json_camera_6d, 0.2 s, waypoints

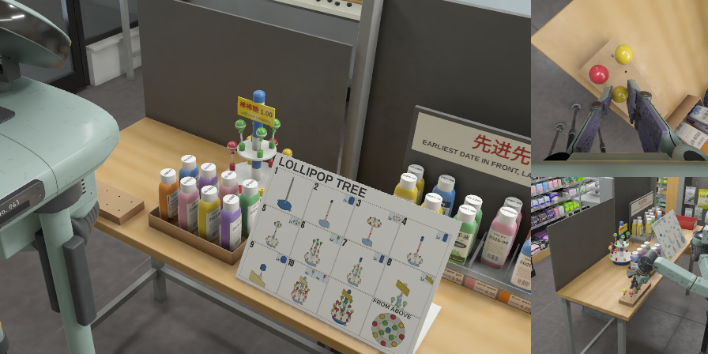R -519 -20 1547, 28 65 71, 92 -40 1, 24. Base. Camera 946, 4 -83 -55
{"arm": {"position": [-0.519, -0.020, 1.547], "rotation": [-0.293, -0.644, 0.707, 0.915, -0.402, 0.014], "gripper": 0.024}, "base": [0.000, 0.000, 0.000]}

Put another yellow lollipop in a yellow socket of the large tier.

{"arm": {"position": [-0.519, -0.020, 1.547], "rotation": [-0.294, -0.644, 0.706, 0.916, -0.401, 0.015], "gripper": 0.014}, "base": [0.000, 0.000, 0.000]}
